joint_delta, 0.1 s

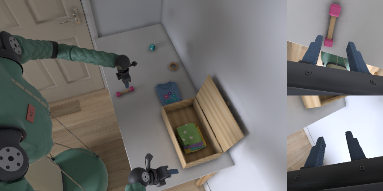R joints 37 72 -69 131 8 -58 -11, 642 -345 1027, 77 1 -64, 64 0 77, 40. L joints 10 42 -28 119 43 -102 48, 574 293 910, 0 0 -100, 14 -99 0, 47. Torso joints 891. Base. Camera 451 -537 2155, 14 49 -86, 96 -29 -1

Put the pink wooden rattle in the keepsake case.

L489504498497490513497503 B500500500
